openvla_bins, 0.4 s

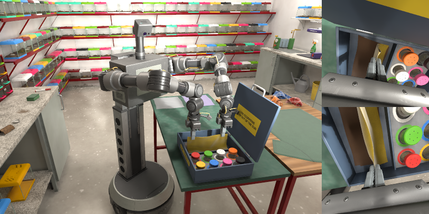R 185 176 1255, 0 91 42, 17 41 -89, 2. L 367 162 1284, 0 91 42, 17 41 -90, 2. Base. Camera 799, 0 -91 -42

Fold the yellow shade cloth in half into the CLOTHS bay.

125 135 144 128 128 128 2 126 135 145 128 128 128 3 128 128 128
